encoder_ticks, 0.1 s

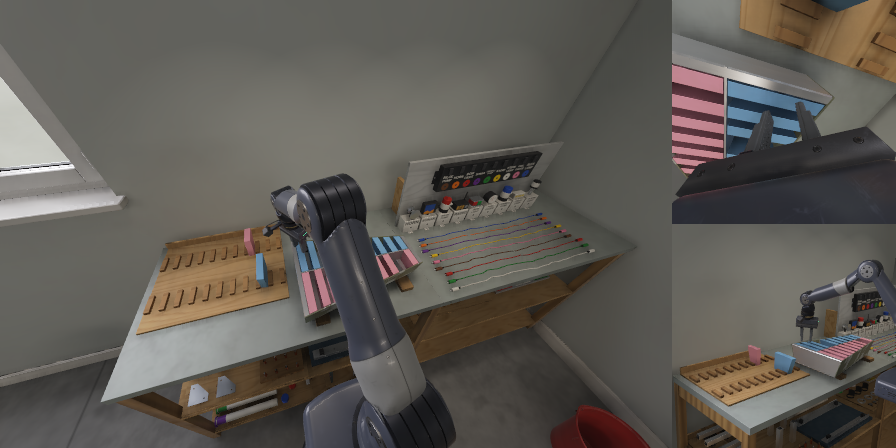R joints -14 49 64 -7 64 -107, 612 111 156, 6 -10 -99, 83 56 0, 35. Torso joints 576. Base. Camera 23 132 760, 73 -20 -65, -26 -97 0
1890,2611,2778,1965,2780,826,35,576,0,0,2048

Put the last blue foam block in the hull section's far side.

1842,2632,2737,2008,2796,593,35,576,0,0,2048
